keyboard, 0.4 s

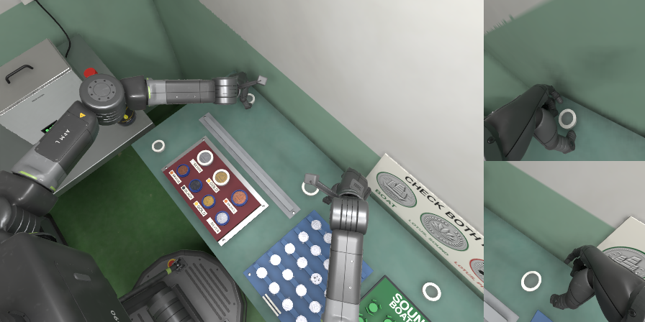R 177 829 268, -18 97 16, 65 0 76, 48, tips 15 4 124, 15 90 124, 6 43 74, -10 40 66, -21 39 59. L -58 890 621, 25 97 2, 8 0 -100, 41, tips 15 -8 116, 15 -85 118, 6 -44 74, -10 -40 66, -22 -39 59. Base. Camera 911, -8 92 39, 100 9 0

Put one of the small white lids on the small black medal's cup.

L> f7 w1 x6 thumb 0 -5 -6 index 1 5 -7
